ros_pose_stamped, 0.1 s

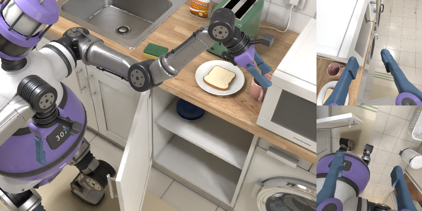R 330 -128 1144, 0 0 -100, 0 -100 0, 100. L 716 354 1233, 66 22 -72, 39 -92 8, 50. Camera 885 -450 1985, -36 54 -76, 83 56 0
right_pose: {position: {x: 0.3296, y: -0.1275, z: 1.1436}, orientation: {x: -1.000, y: 0.001, z: 0.000, w: 0.001}}
right_gripper: {position: 0.1000}
left_pose: {position: {x: 0.7162, y: 0.3542, z: 1.2326}, orientation: {x: -0.905, y: -0.197, z: -0.374, w: 0.040}}
left_gripper: {position: 0.0501}

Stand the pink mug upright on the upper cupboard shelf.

right_pose: {position: {x: 0.3294, y: -0.1273, z: 1.1435}, orientation: {x: -1.000, y: 0.000, z: 0.000, w: 0.001}}
left_pose: {position: {x: 0.7047, y: 0.4061, z: 1.2498}, orientation: {x: -0.885, y: -0.242, z: -0.395, w: 0.045}}
